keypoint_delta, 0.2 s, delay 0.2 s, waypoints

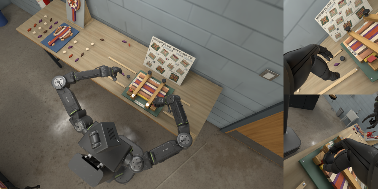R 126 1223 427, 0 100 0, -96 1 28, 29, tips 13 19 104, 20 60 105, 5 61 105, -9 35 47, -18 35 43. L -196 1127 652, 0 100 0, -56 0 -83, 46, tips 12 -10 105, 20 -69 105, 5 -68 106, -8 -34 55, -18 -33 50. Base. Camera 1355, 0 92 39, 100 0 0

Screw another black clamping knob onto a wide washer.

R415476526486500511510500489t501515497i499492499m500492498r500499501l501499501 L500500500497500496503500504t500500500i500500500m500500500l500500500 B500500500
